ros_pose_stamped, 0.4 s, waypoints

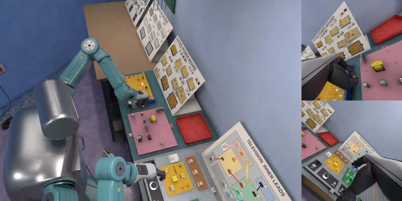R 404 -252 1120, 0 0 -100, 100 0 0, 96, tips 15 -12 123, 21 106 124, 4 106 125. L 526 229 930, 6 1 -100, -89 -45 -6, 0, tips 15 -35 124, 16 -56 125, 7 -44 63. Base. Camera 318 -536 1916, 20 61 -76, 96 -28 3
right_pose: {position: {x: 0.4036, y: -0.2521, z: 1.1197}, orientation: {x: 0.707, y: 0.707, z: 0.000, w: 0.000}}
right_gripper: {position: 0.0960}
right_thumb: {thumb_x: 0.0150, thumb_y: -0.0120, thumb_z: 0.1231}
right_index: {index_x: 0.0212, index_y: 0.1056, index_z: 0.1243}
right_middle: {middle_x: 0.0040, middle_y: 0.1063, middle_z: 0.1253}
left_pose: {position: {x: 0.5259, y: 0.2289, z: 0.9301}, orientation: {x: -0.851, y: 0.524, z: -0.020, w: 0.021}}
left_gripper: {position: 0.0004}
left_thumb: {thumb_x: 0.0151, thumb_y: -0.0350, thumb_z: 0.1238}
left_index: {index_x: 0.0161, index_y: -0.0565, index_z: 0.1249}
left_middle: {middle_x: 0.0068, middle_y: -0.0443, middle_z: 0.0633}
base: {forward: 0.0000, left: 0.0000, turn_left: 0.000}

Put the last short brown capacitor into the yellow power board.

right_pose: {position: {x: 0.4036, y: -0.2522, z: 1.1196}, orientation: {x: 0.707, y: 0.707, z: 0.000, w: 0.000}}
left_pose: {position: {x: 0.5126, y: 0.2696, z: 0.9299}, orientation: {x: -0.967, y: 0.254, z: -0.005, w: 0.027}}
left_gripper: {position: 0.0000}
left_thumb: {thumb_x: 0.0162, thumb_y: -0.0473, thumb_z: 0.1197}
left_index: {index_x: 0.0179, index_y: -0.0455, index_z: 0.1207}
left_middle: {middle_x: 0.0067, middle_y: -0.0443, middle_z: 0.0631}
base: {forward: -0.0001, left: 0.0001, turn_left: 0.000}
